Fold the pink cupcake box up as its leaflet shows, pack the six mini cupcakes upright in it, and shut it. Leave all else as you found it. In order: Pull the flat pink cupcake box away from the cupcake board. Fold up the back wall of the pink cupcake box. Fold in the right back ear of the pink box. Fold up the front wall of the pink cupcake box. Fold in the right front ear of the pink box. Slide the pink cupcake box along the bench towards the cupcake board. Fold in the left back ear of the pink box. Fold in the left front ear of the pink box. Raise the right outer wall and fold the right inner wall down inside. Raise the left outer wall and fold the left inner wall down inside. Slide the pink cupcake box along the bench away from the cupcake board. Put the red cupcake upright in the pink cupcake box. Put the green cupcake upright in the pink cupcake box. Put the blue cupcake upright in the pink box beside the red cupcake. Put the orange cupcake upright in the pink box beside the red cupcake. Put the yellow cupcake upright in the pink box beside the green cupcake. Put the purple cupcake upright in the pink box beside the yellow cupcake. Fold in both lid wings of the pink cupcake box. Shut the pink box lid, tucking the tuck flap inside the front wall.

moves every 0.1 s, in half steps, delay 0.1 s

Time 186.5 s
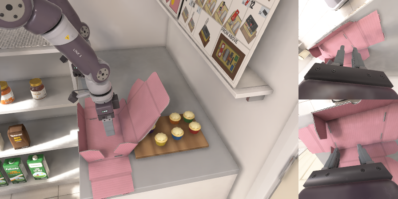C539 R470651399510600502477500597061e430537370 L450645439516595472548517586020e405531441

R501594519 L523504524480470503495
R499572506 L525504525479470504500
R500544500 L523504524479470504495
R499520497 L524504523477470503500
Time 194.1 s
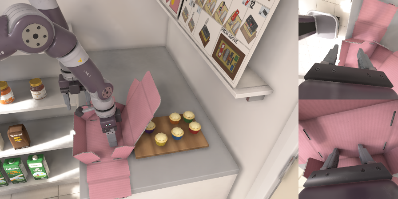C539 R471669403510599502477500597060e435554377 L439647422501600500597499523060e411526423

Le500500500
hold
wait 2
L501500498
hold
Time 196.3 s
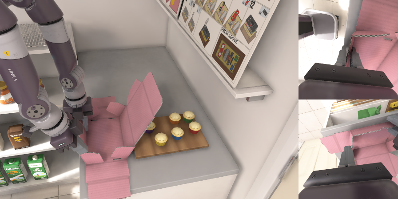C539 R453645367536592517477491597000e421523352 L444666412501600500598499520008e422541414

R470518456513504477500
R483524477522506485500 L503500502498500499500
R493526492528506491500 L499498502491500500500
R498526499531506494500 L499494502486500497500
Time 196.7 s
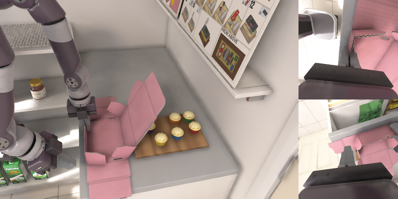C539 R448649359549583527478481596000e427531346 L446666412501600500598500520007e423542415

R499526502531506497500 L498492503484500496500
R497526501531506497500 L497490505483500497500e493498528
R498526499530506496500 L497490505483500497500
R501524498530506496500 L500490504483500497500
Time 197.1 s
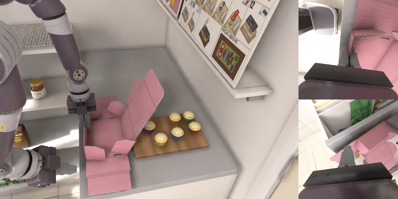C539 R448655359553573543482460590000e436545336 L446665413503599488598500520007e422541420

R501524498532506495500 L500490504483500497500
R503524499532506495500 L498490503484500496500
R519524506530506496500 L497492501490500497500
R536522513526508494500 L498496499496500500500
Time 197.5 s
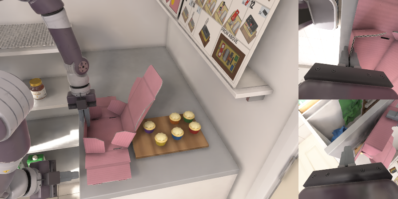C539 R449661359557560556485440579000e441561322 L446663414505597478598499520007e418541426

R528514511515506497500
R509504505505502498500
hold
hold
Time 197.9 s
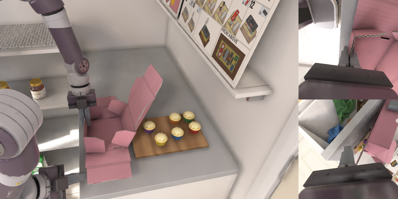C539 R454664361560552560486433573000e443569321 L446663414505597477598500520007e418541426

hold
hold
L497500501
L496500503
hold
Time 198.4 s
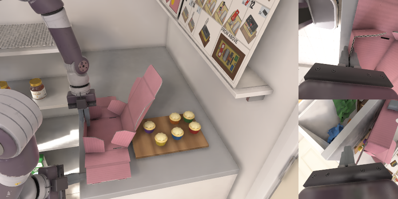C539 R454663360561552560486433573000e443569321 L446663414505597477598499519007e418541426

hold
hold
R531500506500502500500
R557498509502504501500 L498500499500500500500
R542492507510502503500 L498506499510500503500
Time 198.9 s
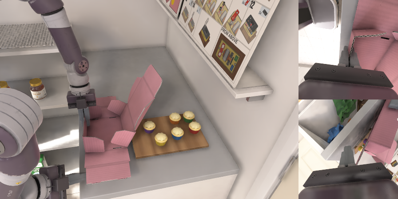C539 R457664361561552559486433573000e443568322 L445663414505597477598499519007e418541426

R512484502517500503500 L497510496520500505500
R501482503523498504500 L498512492525500505500
R502480508527498506500 L498514492527502506500
R504480521526496508500 L496518495525502505500
